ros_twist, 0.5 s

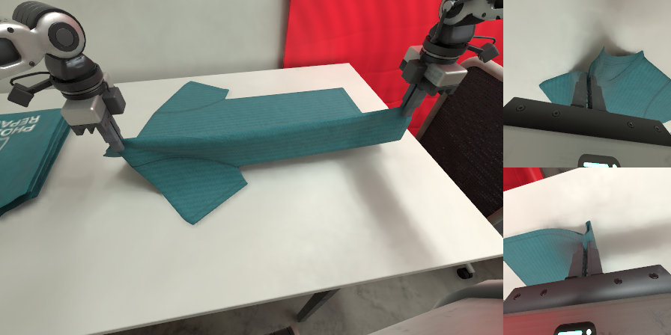R 454 -486 937, 0 0 -100, -99 11 0, 4. L 522 141 936, 0 0 -100, 99 -11 0, 4. Base. Head -16 50. Camera 114 -21 1275, 62 -18 -77, -28 -96 0

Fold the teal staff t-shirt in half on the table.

right_twist: {linear: {x: 0.044, y: -0.004, z: 0.111}, angular: {x: 0.00, y: 0.00, z: 0.00}}
right_gripper: {position: 0.003}
left_twist: {linear: {x: 0.045, y: -0.003, z: 0.112}, angular: {x: 0.00, y: 0.00, z: 0.00}}
left_gripper: {position: 0.004}
cmd_vel: {linear: {x: 0.000, y: 0.000}, angular: {z: 0.000}}
head: {pan: 0.00, tilt: 0.00}
